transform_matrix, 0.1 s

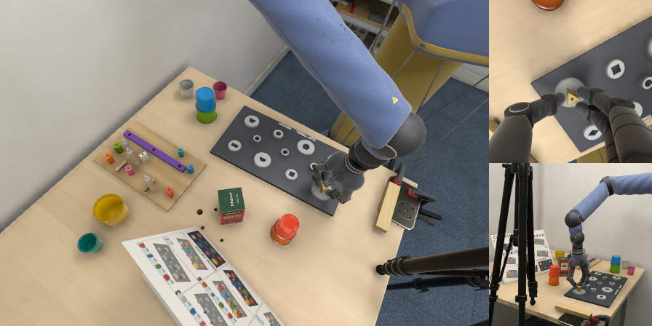R 538 -344 61, -10 -5 -99, -75 -66 11, 19, tips 0 -21 177, 15 20 178, -15 20 178. Base. Camera 930 -578 783, -49 -4 -87, -20 98 7
matrix: 0.660 -0.745 -0.099 0.538 -0.751 -0.658 -0.053 -0.344 -0.025 0.109 -0.994 0.061; gripper: 0.019; thumb: 0.000 -0.021 0.177; index: 0.015 0.020 0.178; middle: -0.015 0.020 0.178
base: 0.000 0.000 0.000

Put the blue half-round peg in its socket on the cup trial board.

matrix: 0.541 -0.834 -0.107 0.539 -0.840 -0.541 -0.037 -0.368 -0.027 0.110 -0.994 0.090; gripper: 0.022; thumb: 0.000 -0.023 0.177; index: 0.015 0.022 0.178; middle: -0.015 0.022 0.178
